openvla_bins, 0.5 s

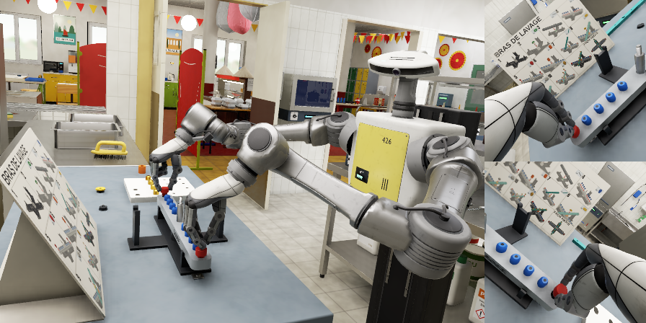R -233 74 1158, -8 97 23, -88 4 -48, 8, tips 16 33 134, 17 65 136, 7 49 68, -11 46 60. L -81 159 807, -9 97 22, 97 4 23, 0, tips 18 -44 134, 25 -55 135, 7 -54 135, -11 -55 132. Base. Camera 440, 9 -97 -23

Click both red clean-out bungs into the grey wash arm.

128 137 131 128 128 128 0 128 128 128 128 128 128 128 128 128 128 128 128 128 135 129 128 128 128 0 128 127 128 128 128 128 128 128 128 128 128 128 128 128 128
